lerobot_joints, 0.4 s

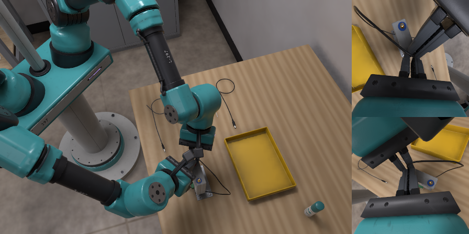R joints 1 53 84 -131 -49 58, 756 -41 146, 8 82 -57, 99 -10 0, 2. L joints -18 54 76 5 39 -56, 750 -3 131, 18 -44 -88, -93 -37 0, 7. Camera 931 -278 939, -33 38 -87, 81 58 -6
{"right_j1.pos": 1.3, "right_j2.pos": 53.3, "right_j3.pos": 84.3, "right_j4.pos": -131.0, "right_j5.pos": -49.4, "right_j6.pos": 58.3, "right_grip.pos": 2, "left_j1.pos": -18.0, "left_j2.pos": 53.6, "left_j3.pos": 75.6, "left_j4.pos": 4.7, "left_j5.pos": 39.3, "left_j6.pos": -55.8, "left_grip.pos": 8}

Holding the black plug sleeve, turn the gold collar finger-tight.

{"right_j1.pos": 1.3, "right_j2.pos": 53.3, "right_j3.pos": 84.3, "right_j4.pos": -131.1, "right_j5.pos": -49.4, "right_j6.pos": 58.4, "right_grip.pos": 0, "left_j1.pos": -16.2, "left_j2.pos": 63.1, "left_j3.pos": 53.2, "left_j4.pos": 9.3, "left_j5.pos": 69.7, "left_j6.pos": -93.4, "left_grip.pos": 0}
